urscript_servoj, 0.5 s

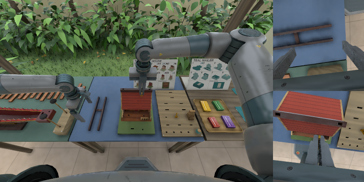R joints 95 22 -95 114 -87 86 -88, 504 -30 1095, 0 0 -100, 0 -100 0, 4. L joints 95 62 -119 127 76 -69 -24, 455 332 962, 0 0 -100, -100 2 0, 128. Torso joints 831. Base. Head 0 50. Camera 133 2 1551, 64 0 -77, 0 -100 0
servoj([1.6598, 0.3771, -1.6510, 1.9918, -1.5198, 1.4973, -1.5276]) # right
rq_move(247) # right
servoj([1.6567, 1.0821, -2.0739, 2.2150, 1.3296, -1.2069, -0.4182]) # left
rq_move(0) # left
set_torso([0.831])
set_base([0.000, 0.000, 0.0000])
set_head([-0.0004, 0.8720])

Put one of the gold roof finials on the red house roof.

servoj([1.7095, 0.1252, -1.6150, 1.6675, -1.4462, 1.5284, -1.6006]) # right
rq_move(255) # right
servoj([1.6615, 1.0821, -2.0717, 2.2181, 1.3345, -1.2112, -0.4169]) # left
set_torso([0.828])
set_base([0.000, 0.000, 0.0001])
